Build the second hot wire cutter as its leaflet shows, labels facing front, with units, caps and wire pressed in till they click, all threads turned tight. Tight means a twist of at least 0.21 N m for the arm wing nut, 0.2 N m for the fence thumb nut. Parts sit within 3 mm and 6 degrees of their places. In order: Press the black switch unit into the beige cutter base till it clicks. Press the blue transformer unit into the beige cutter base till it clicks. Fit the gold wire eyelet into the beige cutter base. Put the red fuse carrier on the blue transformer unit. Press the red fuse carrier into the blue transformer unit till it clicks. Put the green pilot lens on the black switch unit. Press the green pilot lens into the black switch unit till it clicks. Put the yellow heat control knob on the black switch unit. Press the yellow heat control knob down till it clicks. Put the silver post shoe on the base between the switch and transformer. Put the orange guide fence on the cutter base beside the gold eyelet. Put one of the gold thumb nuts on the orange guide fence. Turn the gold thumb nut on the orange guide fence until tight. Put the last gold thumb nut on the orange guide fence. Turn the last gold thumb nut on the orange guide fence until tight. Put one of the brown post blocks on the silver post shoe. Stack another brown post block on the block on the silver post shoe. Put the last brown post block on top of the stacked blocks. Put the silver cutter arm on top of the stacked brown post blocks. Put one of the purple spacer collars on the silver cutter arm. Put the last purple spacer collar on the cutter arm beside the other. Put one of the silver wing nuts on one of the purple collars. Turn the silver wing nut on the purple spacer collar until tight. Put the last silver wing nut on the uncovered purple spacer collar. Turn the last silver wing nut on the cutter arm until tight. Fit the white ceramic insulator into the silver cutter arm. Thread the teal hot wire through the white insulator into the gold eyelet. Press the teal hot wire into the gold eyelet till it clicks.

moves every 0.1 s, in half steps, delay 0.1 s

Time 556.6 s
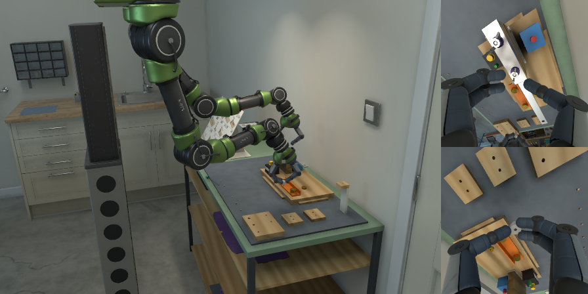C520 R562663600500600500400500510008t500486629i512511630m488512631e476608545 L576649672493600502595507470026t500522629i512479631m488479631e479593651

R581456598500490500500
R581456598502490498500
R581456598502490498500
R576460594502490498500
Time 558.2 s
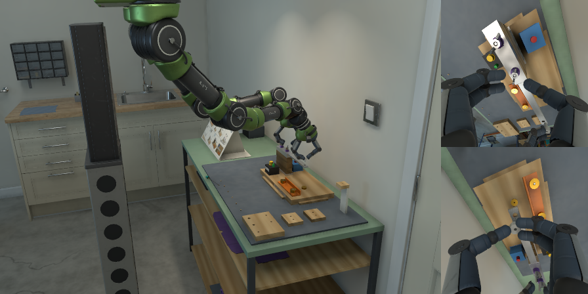C520 R588652630499600500400499498008t500486629i512510630m488512631e506585573 L576649672493600502595507470026t500522629i512479631m488479631e479594651

R498508484500500512500
hold
R497502492
R497504496500500502500
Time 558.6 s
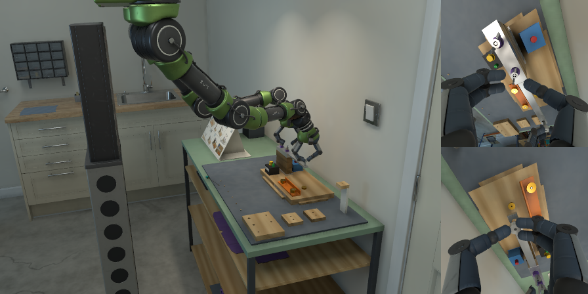C520 R588653628493600500400493498008t500486629i512510630m488512631e508583573 L576649672493600502595507470026t500522629i512479631m488479631e479594651

R497508496
R498510498
R498510498
hold
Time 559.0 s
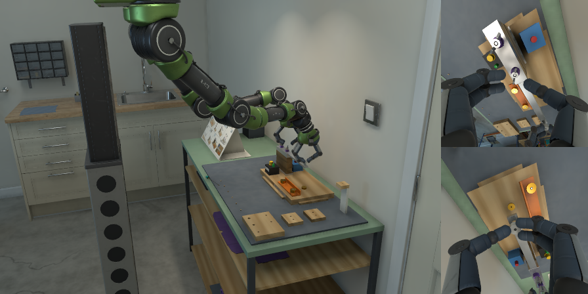C520 R588655628492600500400492498008t500486629i512510630m488512631e509582573 L576649672493600502595507470026t500522629i512479631m488479631e479594651

hold
R498506498
hold
hold
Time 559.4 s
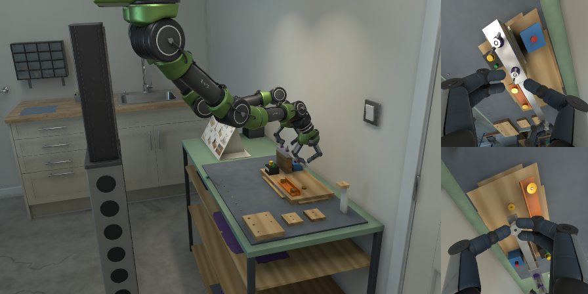C520 R588655628492600500400492499008t500486629i512510629m488511631e509582573 L576649672493600502595507470026t500522629i512479631m488479631e479593651

R498494498
R497486496
R497478496
R497472496
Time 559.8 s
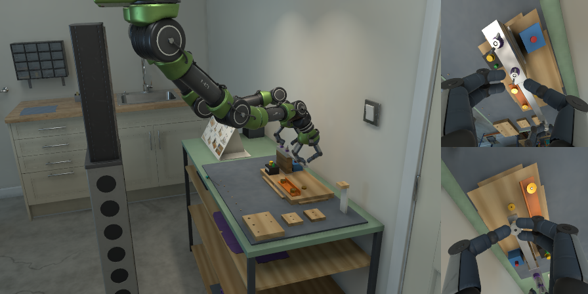C520 R588654628492600500400492498008t500486630i512511630m488511631e509582573 L576649672493600502595507470026t500522629i512479631m488479631e479594651

hold
R496488499
Rt500503498i500498500
hold
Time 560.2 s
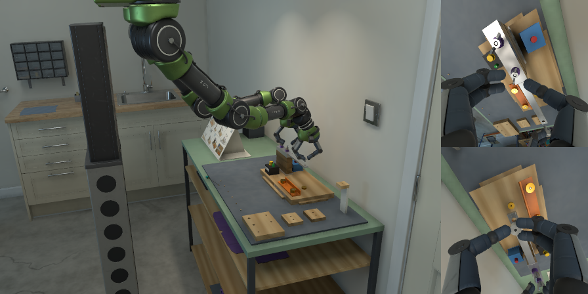C520 R588651628492600500400492498008t500486630i512511630m488511631e508583573 L576649672493600502595507470026t500522629i512479631m488479631e479594651

hold
hold
R497498496
R497502496494500501500
R499508496484500504500
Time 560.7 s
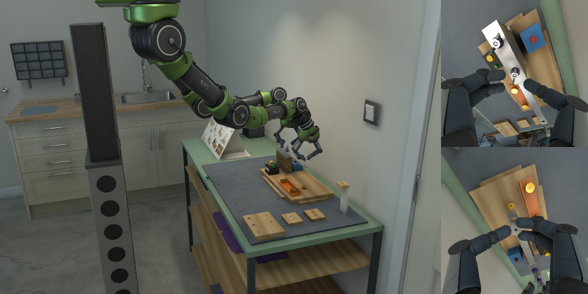C520 R588651628492600500400492498007t500487629i512511630m488511631e508583573 L576649672493600502595507470026t500522629i512479631m488479631e479594651

R500512500477500507500
R500512500475500508500
R496508499480500505500
R495502497
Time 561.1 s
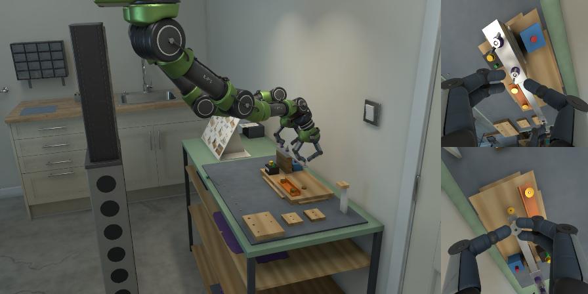C520 R588654628488599488401488500007t500487629i512511630m488511631e514573579 L576649672493600502595507470026t500522629i512479631m488479631e479594651

R495502495
R497504494
R495508493
R495508495e516460512
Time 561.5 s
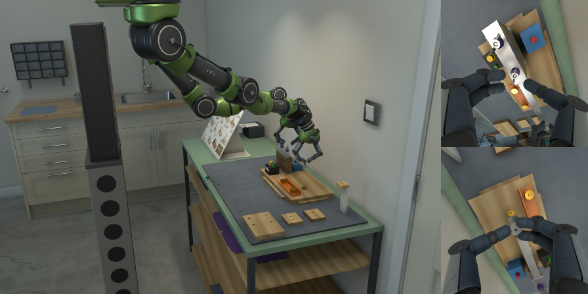C520 R588655628488598484401487500007t500487629i512511630m488511631e517565583 L576649672493600502595507470026t500522629i512479631m488479631e479594651

R493508493e511476507
Re507488503
hold
hold
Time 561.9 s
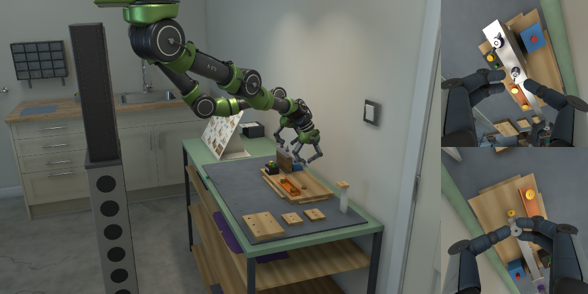C520 R588656628488598484401488500007t500487628i512511630m488511630e520559586 L576649672493600502595507470026t500522629i512479631m488479631e479594651

hold
R495494493e488530488
R495484493t500501500i500497498e479552479
R493478493
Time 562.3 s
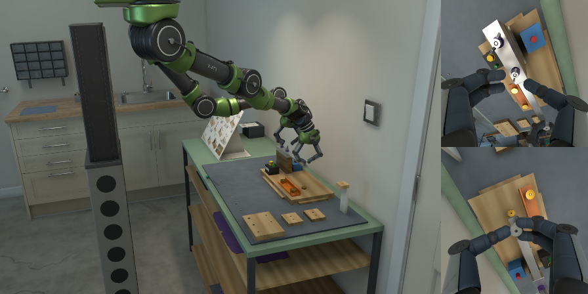C520 R588656629488598484401488500007t500487628i512511630m488511630e519560585 L576649672493600502595507470026t500522629i512479631m488479631e479594651

R493472493
R493478495
hold
hold
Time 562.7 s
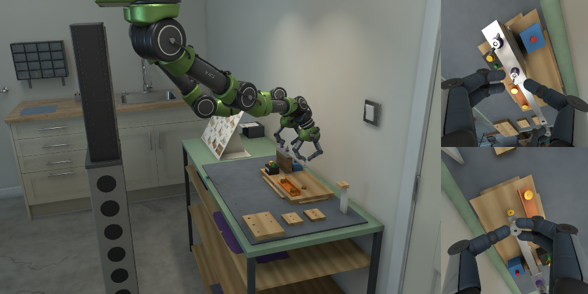C520 R588652628488598484401488500008t500486629i512510630m488511630e515570581 L576649672493600502595507470026t500522629i512479631m488479631e479594651

hold
hold
hold
hold
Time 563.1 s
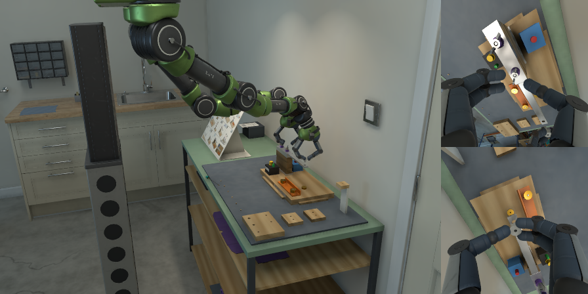C520 R588652628488598484401487500008t500486629i512510630m488511630e515570582 L576649672493600502595507470026t500522629i512479631m488479631e479594651

R495494493
hold
R495496493
hold
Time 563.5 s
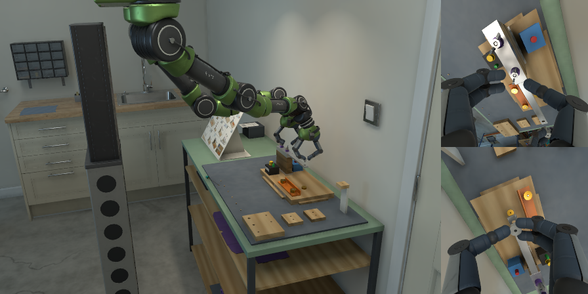C520 R588652628488598484401487500008t500486629i512510630m488511630e515571581 L576649672493600502595507470026t500522629i512479631m488479631e479594651

hold
R495508497515500492500
R495516495526500482500
R493518491524500484500
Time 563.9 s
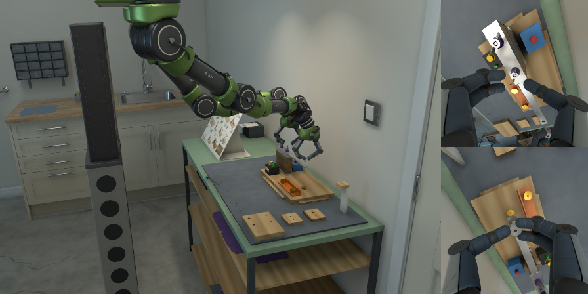C520 R588652628489598486401489500008t500486629i512510630m488511630e514573580 L576649672493600502595507470026t500522629i512479631m488479631e479594651

hold
R497504496t500503498i500498499
R498508498
R498512500
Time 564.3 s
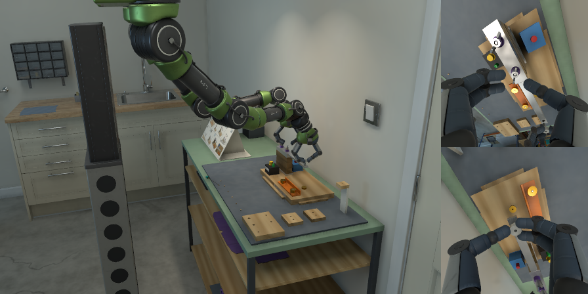C520 R588654627495600496400495499007t500486629i512510630m488511630e508583573 L575649672493600502595507470026t500522629i512479631m488479631e479594651

R498512498
hold
R495504497
hold
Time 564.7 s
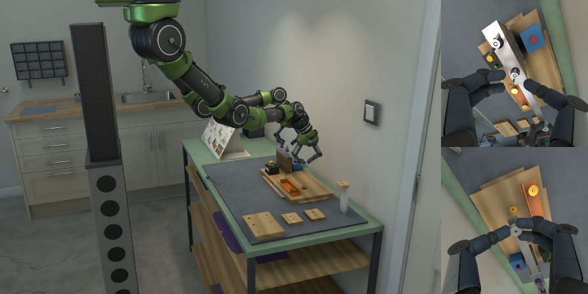C520 R588656628495600496400495499007t500487628i512510629m488511630e508583574 L576649672493600502595507470026t500522629i512479631m488479631e479593651

hold
hold
R497494496
R495484497
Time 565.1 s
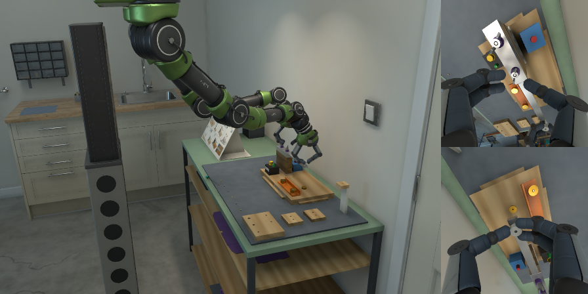C520 R588656628495600496400495499007t500487628i512510629m488511630e508582574 L576649672493600502595507470026t500522629i512479631m488479631e479593651

R495478497
R497474496
R497480496
R497488496
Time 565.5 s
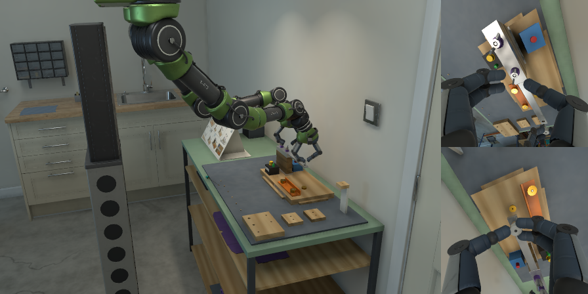C520 R588653628495600496400495499007t500486628i512510630m488511631e507584573 L576649672493600502595507470026t500522629i512479631m488479631e479594651

hold
hold
hold
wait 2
R500498500
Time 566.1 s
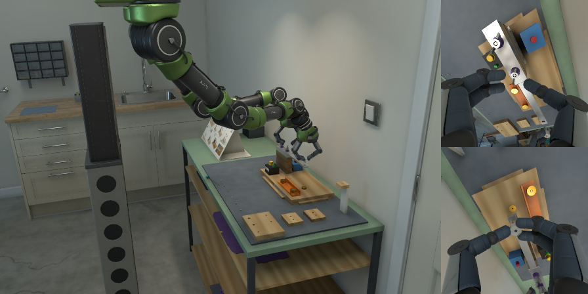C520 R588652628495600496400495499007t500486628i512510630m488511631e507584573 L576649672493600502595507470026t500522629i512479631m488479631e479594651

hold
hold
hold
R498508500504500501500
R496516503505500505500
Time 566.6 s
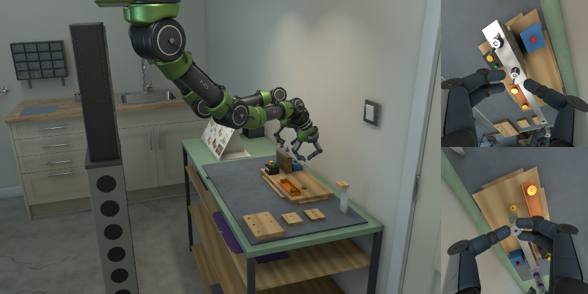C520 R588652628495600496400495499007t500486628i512510630m488511631e508583573 L576649672493600502595507470026t500522629i512479631m488479631e479594651

R496516501505500505500
hold
R498504498
R498508498
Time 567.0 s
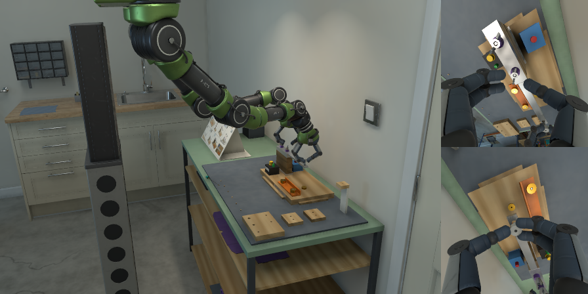C520 R588655628493600498400493499007t500486628i512510630m488511631e509582574 L576649672493600502595507470026t500522629i512479631m488479631e479594651

R498510498
R498510498
R497508496
hold
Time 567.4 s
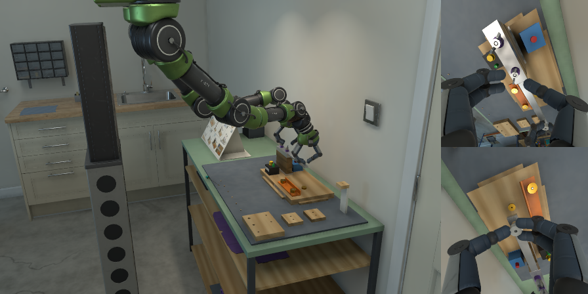C520 R588656629493600499400493499007t500487628i512510629m488511630e509581574 L576649672493600502595507470026t500522629i512479631m488479631e479594651

hold
hold
R496496499
R496486499
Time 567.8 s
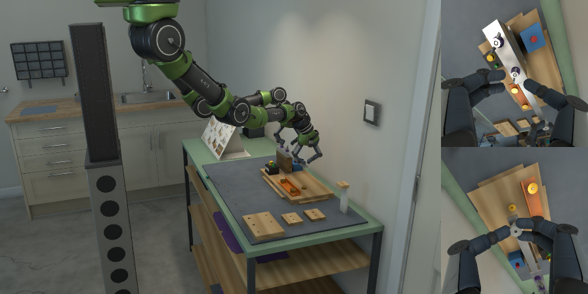C520 R588656628493600499400493499007t500487628i512510629m488511630e509581574 L576649672493600502595507470026t500522629i512479631m488479631e479593651

R496480499
R497474496
hold
R497488496
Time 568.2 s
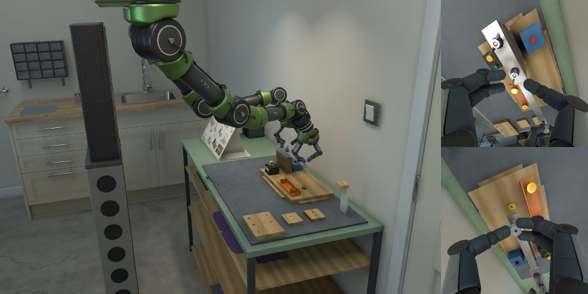C520 R588654629493600499400493499007t500486628i512510630m488511631e509582573 L576649672493600502595507470026t500522629i512479631m488479631e479594651

hold
hold
R498498498
hold
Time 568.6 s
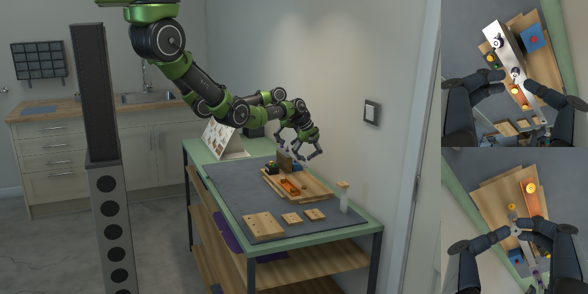C520 R588652629493600499400493499007t500486628i512510630m488511631e509582573 L576649672493600502595507470026t500522629i512479631m488479631e479594651

R495506497499500496500
R495514495497500494500
R495514495497500494500
R495508497
R498506498
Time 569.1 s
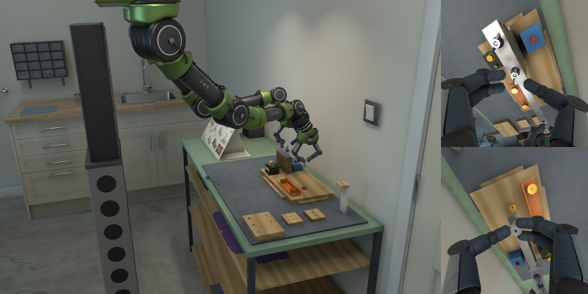C520 R588654628495600497400495499007t500486628i512510630m488511631e508583573 L576649672493600502595507470026t500522629i512479631m488479631e479594651

R498508498
R498510498
R497510496
R495508497
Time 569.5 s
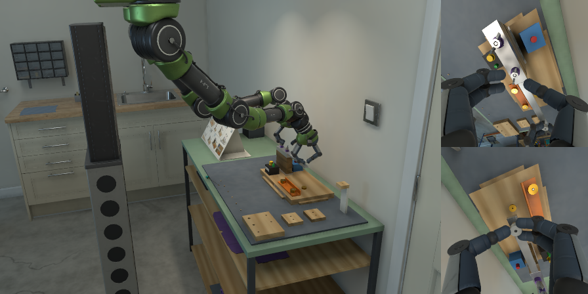C520 R588656628496600497400496499007t500486628i512510630m488511630e508583574 L576649672493600502595507470026t500522629i512479631m488479631e479594651

hold
hold
R498496498
R496486499
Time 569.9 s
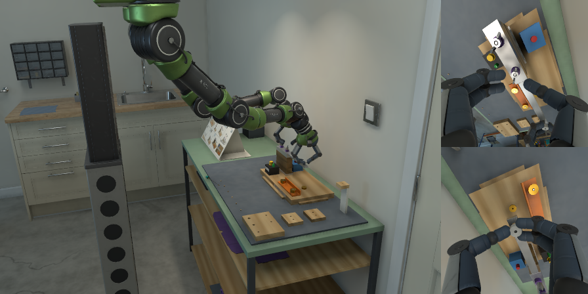C520 R588656628496600497400496499007t500486628i512510629m488511630e508583574 L576649672493600502595507470026t500522629i512479631m488479631e479593651

R496478499
R496474499
R497480496
hold
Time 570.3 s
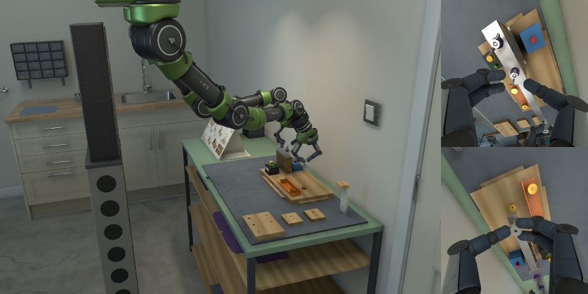C520 R587654629496600497400496499007t500486628i512510630m488511631e507584573 L576649672493600502595507470026t500522629i512479631m488479631e479594651

hold
hold
hold
R500506498
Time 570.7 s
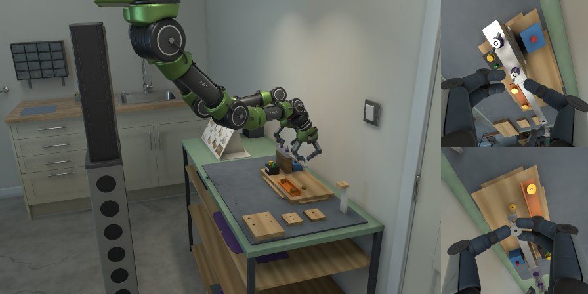C520 R587653628495600497400495499007t500486628i512510630m488511631e507584573 L576649672493600502595507470026t500522629i512479631m488479631e479594651

R502514498500500498500
R502514498
hold
R498504498
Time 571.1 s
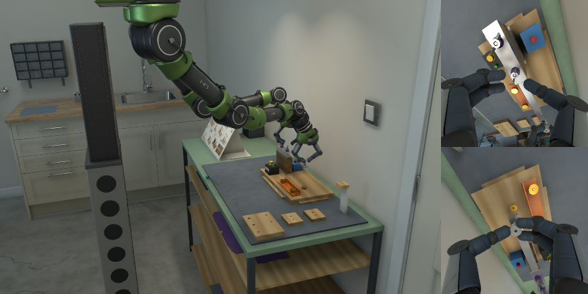C520 R588655628496600497400496499007t500486628i512510630m488511631e508583574 L576649672493600502595507470026t500522629i512479631m488479631e479594651

R498508498
R498510498
R498510498
R497508496t500502500i500498500
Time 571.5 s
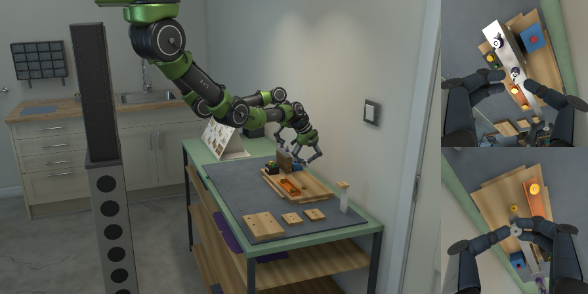C520 R588656628496600497400496499007t500487628i512510629m488511630e508582574 L576649672493600502595507470026t500522629i512479631m488479631e479594651

hold
hold
hold
R497496496
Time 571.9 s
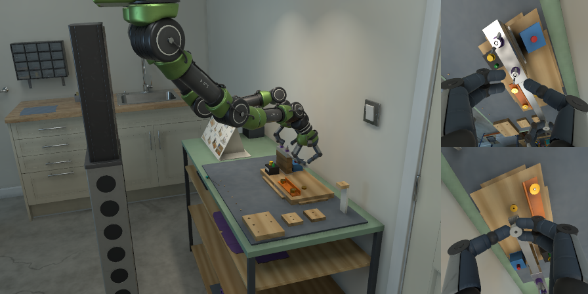C520 R588656628497600497400496499007t500486629i512510630m488511630e508582574 L576649672493600502595507470026t500522629i512479631m488479631e479593651

R497486496
R497478496
R498474498
R495480497
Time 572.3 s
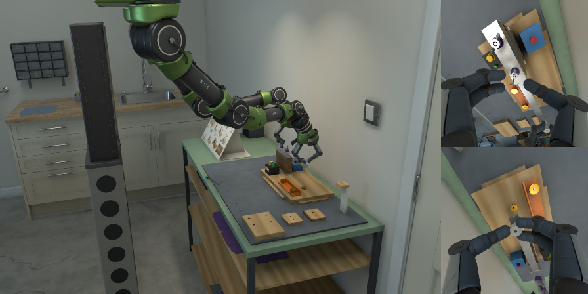C520 R588654628496600497400496499008t500486629i512511630m488511630e508583574 L576649672493600502595507470026t500522629i512479631m488479631e479594651

R495488497
hold
hold
hold
R498504498
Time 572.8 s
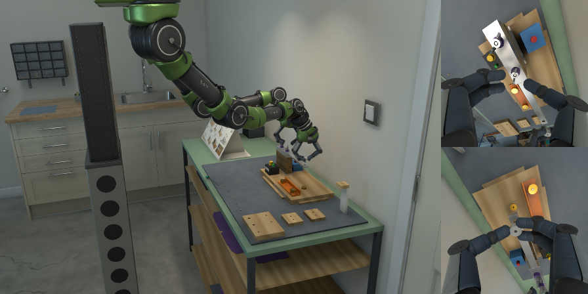C520 R588653628496600497400496499008t500486629i512511630m488511630e507583573 L576649672493600502595507470026t500522629i512479631m488479631e479594651

R497510496500500502500
R495514497
R495514497
R495510497
